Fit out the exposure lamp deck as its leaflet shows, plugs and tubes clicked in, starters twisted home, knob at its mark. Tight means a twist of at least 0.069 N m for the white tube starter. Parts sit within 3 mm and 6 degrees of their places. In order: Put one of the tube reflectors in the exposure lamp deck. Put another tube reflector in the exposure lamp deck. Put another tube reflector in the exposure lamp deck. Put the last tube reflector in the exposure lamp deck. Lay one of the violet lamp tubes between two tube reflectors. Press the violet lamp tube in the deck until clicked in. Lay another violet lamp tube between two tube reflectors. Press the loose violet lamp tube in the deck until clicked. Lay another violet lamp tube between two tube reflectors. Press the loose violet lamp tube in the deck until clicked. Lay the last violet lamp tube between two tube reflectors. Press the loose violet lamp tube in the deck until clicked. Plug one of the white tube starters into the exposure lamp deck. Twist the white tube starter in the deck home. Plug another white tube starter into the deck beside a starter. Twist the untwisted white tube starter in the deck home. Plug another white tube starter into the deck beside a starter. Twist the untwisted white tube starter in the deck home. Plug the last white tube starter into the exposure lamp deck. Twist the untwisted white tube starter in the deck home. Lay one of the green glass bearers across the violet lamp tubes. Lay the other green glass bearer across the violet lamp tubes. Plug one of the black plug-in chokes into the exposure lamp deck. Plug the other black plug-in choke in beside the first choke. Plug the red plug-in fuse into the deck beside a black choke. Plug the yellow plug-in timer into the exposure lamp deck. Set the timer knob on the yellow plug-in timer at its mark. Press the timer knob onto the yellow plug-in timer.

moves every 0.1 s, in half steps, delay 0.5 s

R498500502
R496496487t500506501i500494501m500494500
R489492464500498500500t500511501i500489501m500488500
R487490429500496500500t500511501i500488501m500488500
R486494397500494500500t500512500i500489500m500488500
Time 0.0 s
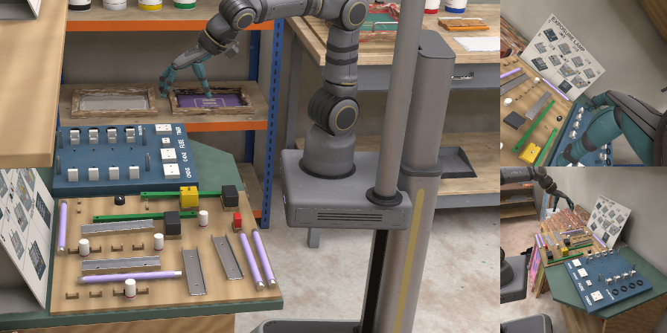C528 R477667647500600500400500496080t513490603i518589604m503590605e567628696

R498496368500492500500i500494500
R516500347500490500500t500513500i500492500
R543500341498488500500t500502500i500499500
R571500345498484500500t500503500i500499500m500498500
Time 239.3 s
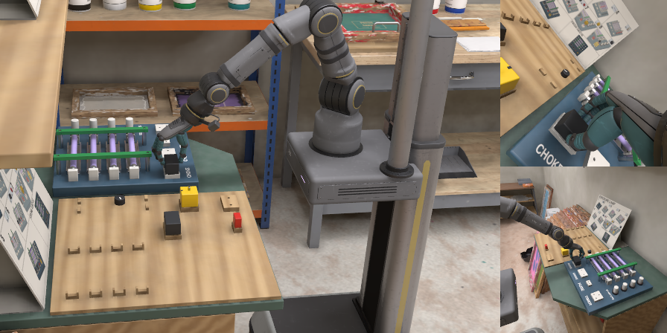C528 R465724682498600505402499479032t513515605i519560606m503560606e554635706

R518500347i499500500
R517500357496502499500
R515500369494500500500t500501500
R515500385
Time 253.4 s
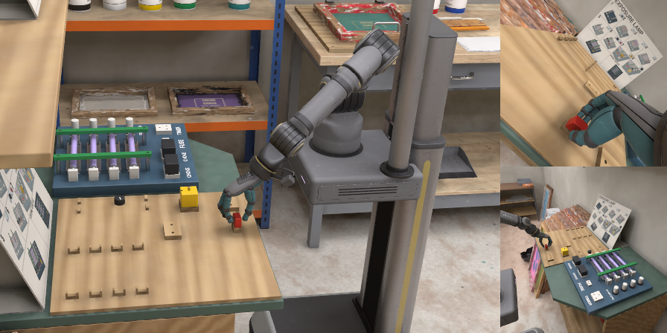C528 R509734628500600500402500482019t512524605i518555606m503555605e585648681

R494438505t501514496i499492497m500498498
R486408510
R463396531
R431400560
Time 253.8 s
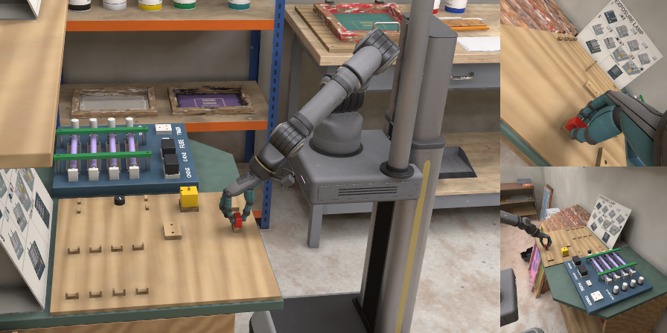C528 R508734628500600500402500482013t512525605i518551606m503551606e585649681

R402426593i500491497
R384456617
R379482634
R382494644
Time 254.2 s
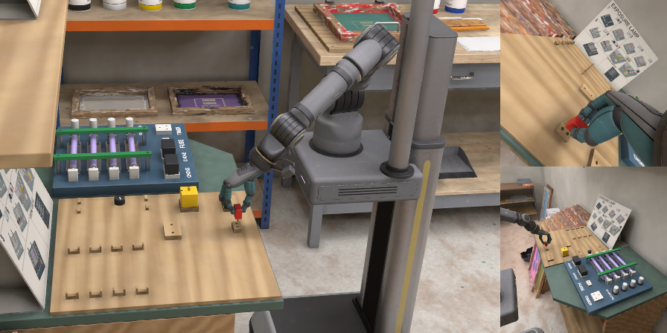C528 R508726629500600500402500482011t512527604i517550606m503552605e585645684

R388498652
R397498659
R407498664
R416498669
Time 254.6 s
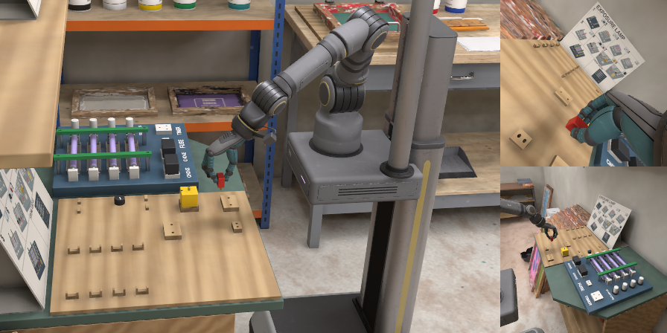C528 R495713640500600500402500482011t512527604i518550606m503552605e578638693

R426498672
R436498673
R446500669
R458500663
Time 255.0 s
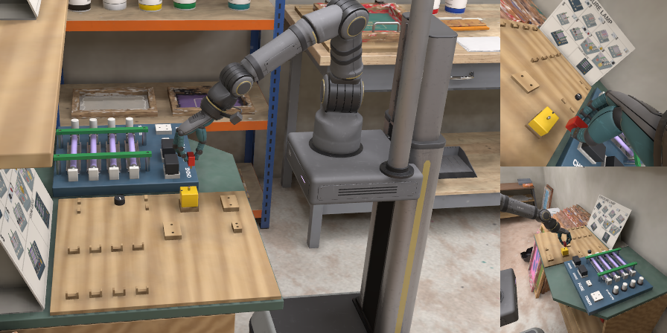C528 R477712664500600500402500482011t512527604i518550606m503552605e567633702

R469506647
R478516631
R486530607
R492546579
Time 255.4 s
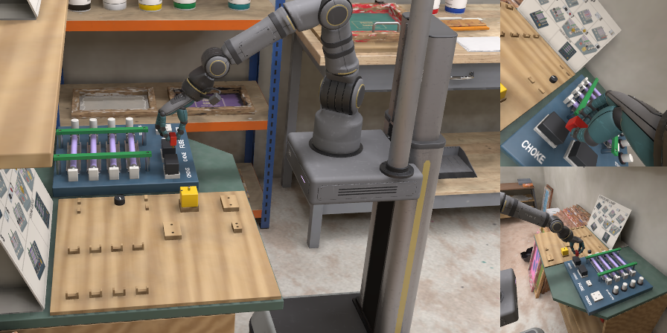C528 R463712694500600500402500482011t512527604i518550606m503552605e557631715

R497552549e467512505
R498552527
R498540512
R499524504
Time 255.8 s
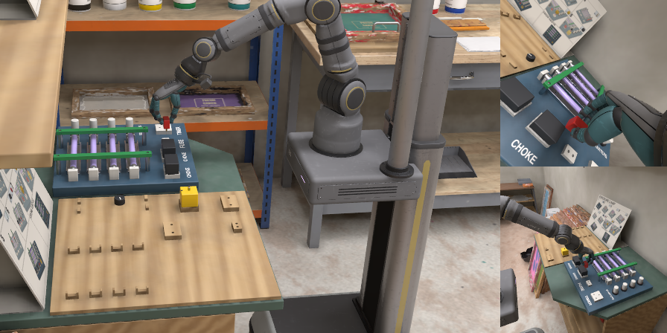C528 R459713715500600500402500482011t512527604i518550606m503552605e554632720

hold
hold
hold
hold
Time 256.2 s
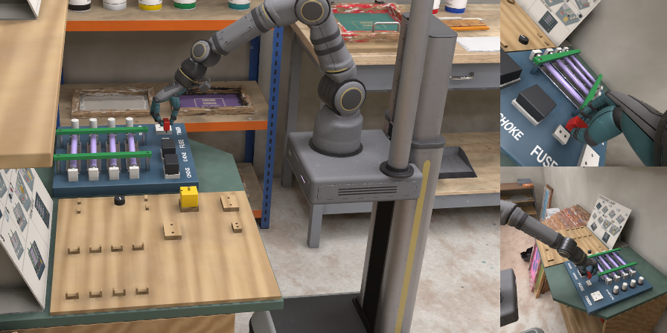C528 R458721725500600500402500482011t512527604i518550606m503552605e549633721

hold
hold
R499508502498504499500
R499518502498506499500
